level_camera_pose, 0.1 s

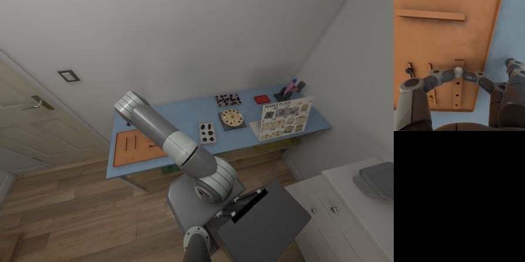R -407 902 588, 0 100 1, -23 -1 97, 14, tips 0 -21 158, 30 105 171, 0 16 160, -30 111 167. Base. Head -34 57. Camera 940, 0 83 55, 100 0 0
R398725397500600501477499597014t500500500i500500500m500500500r500500500 B500500500 E500500

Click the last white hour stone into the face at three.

R398723397500600501477499597000t500503499m500495498r500494504 E501500
